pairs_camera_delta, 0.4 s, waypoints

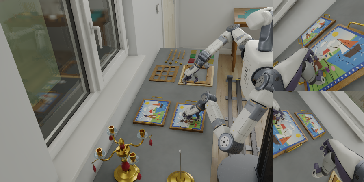R 390 -53 1913, 9 85 53, -99 15 -7, 33, tips 15 14 109, 15 80 110, 7 44 74, -10 40 66, -21 39 59. L 357 193 1722, 10 84 54, 93 11 -35, 25, tips 16 -19 107, 16 -73 108, 6 -45 63, -10 -43 56, -22 -42 50. Base. Camera 1126, -9 -84 -53

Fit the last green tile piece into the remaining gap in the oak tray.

R: position x=+0 y=+0 z=+0 rotation rx=+0.0 ry=-0.6 rz=-0.6 grip=-1 thumb thumb_x=+0 thumb_y=+0 thumb_z=+0 index index_x=+0 index_y=+0 index_z=+0 middle middle_x=+0 middle_y=+1 middle_z=+0 ring ring_x=+0 ring_y=+0 ring_z=+0 little little_x=+0 little_y=+0 little_z=+0 | L: position x=+0 y=-3 z=-1 rotation rx=+0.2 ry=-0.5 rz=-0.4 grip=-16 thumb thumb_x=+1 thumb_y=-11 thumb_z=-3 index index_x=+2 index_y=+12 index_z=-5 middle middle_x=+0 middle_y=+1 middle_z=+1 ring ring_x=+0 ring_y=+0 ring_z=+0 little little_x=+0 little_y=+0 little_z=+0 | base forward=+0 left=+0 turn_left=+0.0
